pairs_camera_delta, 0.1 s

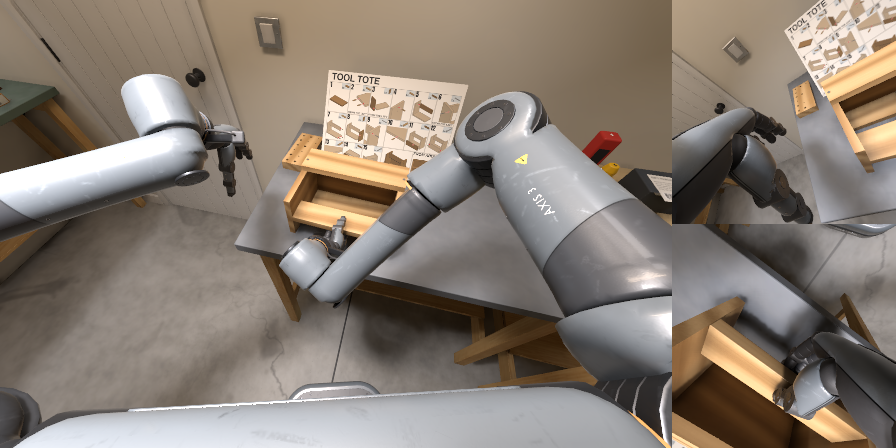R 17 0 662, 31 -73 61, -1 64 77, 11, tips 16 37 123, 25 64 125, 6 65 125, -14 65 121. L -214 -116 554, -1 60 80, -1 80 -60, 96, tips 16 11 122, 29 -104 124, 6 -104 124, -18 -105 121. Base. Head -3 53. Camera 620, 0 -60 -80

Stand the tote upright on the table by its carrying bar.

R: position x=-1 y=-15 z=-18 rotation rx=-6.3 ry=-1.9 rz=+1.3 grip=-11 thumb thumb_x=+6 thumb_y=+37 thumb_z=-21 index index_x=-2 index_y=-24 index_z=-10 middle middle_x=+0 middle_y=-14 middle_z=-6 ring ring_x=+0 ring_y=-6 ring_z=-2 | L: position x=+0 y=+1 z=-2 rotation rx=+0.1 ry=+0.0 rz=+0.0 thumb thumb_x=+0 thumb_y=+0 thumb_z=+0 index index_x=+0 index_y=+0 index_z=+0 middle middle_x=+0 middle_y=+0 middle_z=+0 ring ring_x=+0 ring_y=+0 ring_z=+0 | base forward=+0 left=+0 turn_left=+0.0
